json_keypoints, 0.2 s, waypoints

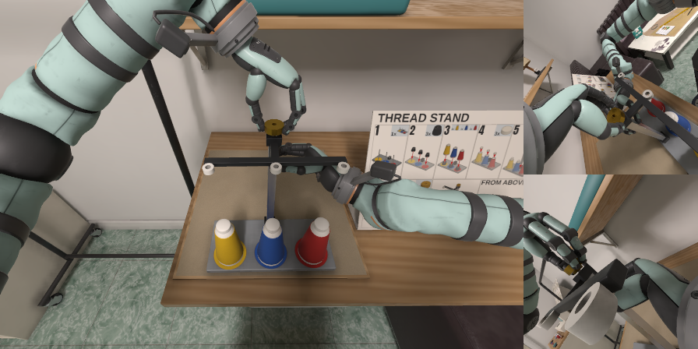R 487 -25 1033, -6 100 5, 100 6 0, 11, tips 13 26 104, 19 49 106, 4 50 105. L 485 -19 1103, 0 0 -100, 8 100 0, 23, tips 14 -22 104, 20 -58 105, 5 -57 105. Base. Head 0 31. Camera 208 -1 1274, 71 0 -71, 0 -100 0
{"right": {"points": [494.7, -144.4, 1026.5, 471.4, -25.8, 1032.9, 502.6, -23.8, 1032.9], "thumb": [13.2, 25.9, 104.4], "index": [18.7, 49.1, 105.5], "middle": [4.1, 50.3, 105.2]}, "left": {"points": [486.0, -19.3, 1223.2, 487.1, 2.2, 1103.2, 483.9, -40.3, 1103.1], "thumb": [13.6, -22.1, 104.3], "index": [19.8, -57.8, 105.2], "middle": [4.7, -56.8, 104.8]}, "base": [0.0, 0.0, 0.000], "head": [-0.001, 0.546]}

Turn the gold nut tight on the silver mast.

{"right": {"points": [496.0, -144.9, 1027.4, 477.1, -26.0, 1032.8, 497.0, -24.6, 1032.9], "thumb": [13.2, 42.9, 98.5], "index": [17.3, 36.9, 100.9], "middle": [3.3, 46.3, 103.9]}, "left": {"points": [485.8, -20.1, 1223.5, 493.2, -8.3, 1103.5, 477.1, -31.3, 1103.5], "thumb": [12.6, -39.1, 99.3], "index": [18.7, -47.4, 102.4], "middle": [5.4, -48.1, 102.1]}}
